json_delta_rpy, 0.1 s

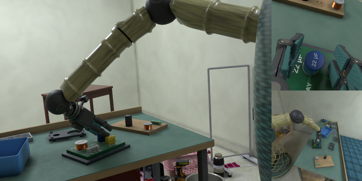R 847 -168 70, -9 -76 -64, -99 13 -1, 56. Camera -1 696 421, 60 -78 -17, -80 -60 -8

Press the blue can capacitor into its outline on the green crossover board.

{"arm": {"position": {"x": 0.1, "y": 1.5, "z": 7.9}, "rotation": {"roll": 0.1, "pitch": 0.1, "yaw": -0.1}}}
